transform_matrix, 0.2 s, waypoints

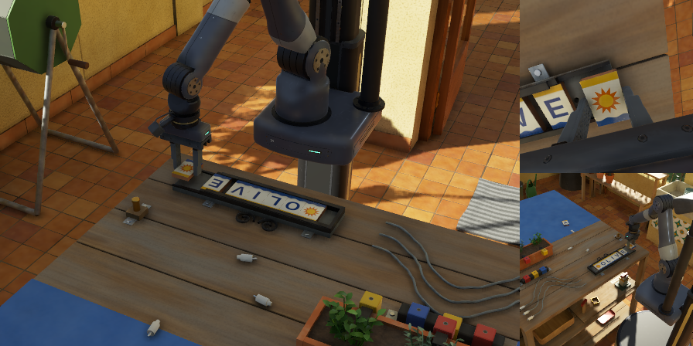R 458 -127 46, 1 -1 -100, -2 -100 1, 44. Base. Camera 1648 624 962, -75 -35 -56, -43 90 0
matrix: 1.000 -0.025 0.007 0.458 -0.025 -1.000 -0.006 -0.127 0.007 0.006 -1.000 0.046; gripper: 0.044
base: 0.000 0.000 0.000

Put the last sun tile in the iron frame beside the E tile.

matrix: 1.000 -0.024 0.006 0.457 -0.024 -1.000 -0.005 -0.124 0.006 0.005 -1.000 0.036; gripper: 0.038
